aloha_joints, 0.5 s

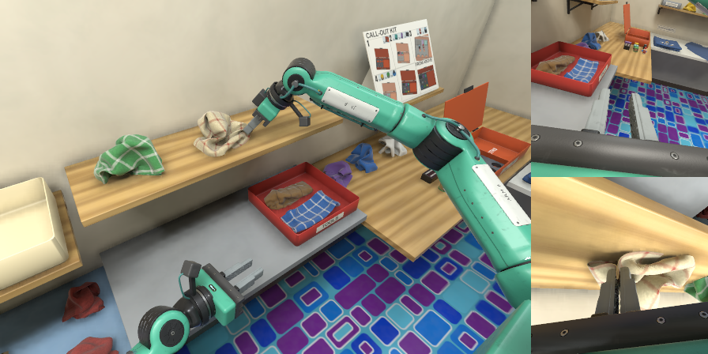R joints 111 24 -87 61 -80 69 2, 814 -112 1207, 52 38 -76, -60 80 -1, 4. L joints 58 57 -53 122 123 -34 -42, 513 84 1057, 16 -97 -17, -99 -16 0, 24. Torso joints 548. Base. Camera 183 281 1605, 64 -46 -61, -58 -81 -1
[1.006, 0.999, -0.930, 2.132, 2.144, -0.598, -0.726, 0.22, 1.941, 0.424, -1.525, 1.061, -1.396, 1.202, 0.032, 0.03, 0.548, 0.000, 0.000, 0.000]

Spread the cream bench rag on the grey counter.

[1.006, 0.999, -0.930, 2.132, 2.144, -0.598, -0.725, 0.23, 1.994, 0.427, -1.505, 1.062, -1.392, 1.228, 0.067, 0.04, 0.548, 0.000, 0.000, 0.000]
